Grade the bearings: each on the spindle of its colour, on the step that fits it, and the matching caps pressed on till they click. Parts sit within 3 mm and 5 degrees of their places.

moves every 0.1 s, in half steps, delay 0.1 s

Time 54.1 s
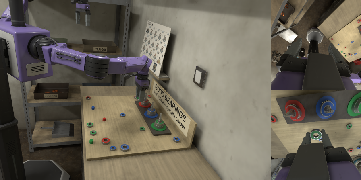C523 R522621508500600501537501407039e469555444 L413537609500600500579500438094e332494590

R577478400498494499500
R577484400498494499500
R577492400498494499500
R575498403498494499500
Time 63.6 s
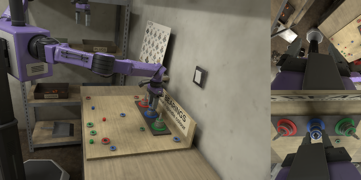C523 R540629503500600500543500410039e474556454 L413537609500600500579500438094e332494590

R498516499500532500500
R498514499500544500500
R498516499499548502500
R501514498499548502500
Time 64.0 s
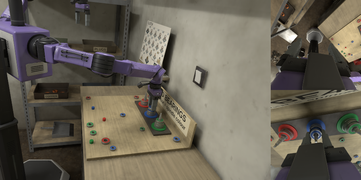C523 R540631503501600500526500404039e474556455 L413537609500600500579500438094e332494590

R500504500499546502500
R498500499500532500500
hold
hold
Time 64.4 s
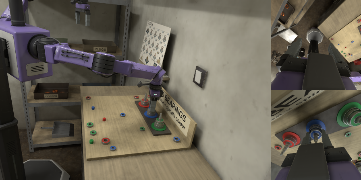C523 R540632504500600500503500400039e474556456 L413537609500600500579500438094e332494590

hold
hold
R500502500500502500513
hold
hold
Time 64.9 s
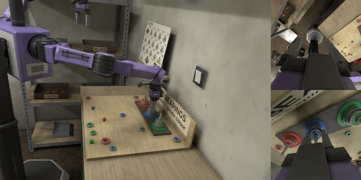C523 R540633503500600500502500400051e474556456 L413537609500600500579500438094e332494590

hold
R500488500
R498468499
R496438495500498500500
